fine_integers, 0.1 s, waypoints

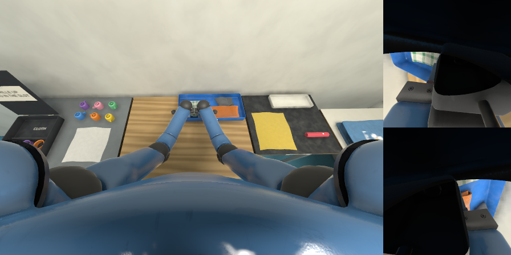R 631 -69 809, 38 1 -92, 92 1 38, 26. L 630 33 812, 39 0 -92, -92 -1 -39, 26. Base. Head 0 63. Camera 94 0 1627, 45 0 -89, 0 -100 0
63143,-6866,80882,19993,20181,4051,2624,62972,3252,81222,-20174,19884,-4007,2576,0,0,0,-14,10991

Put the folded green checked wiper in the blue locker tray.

62143,-6865,83882,19998,20277,4000,4424,61972,3254,84222,-20670,20357,-3293,4376,3,18,4,-40,10971
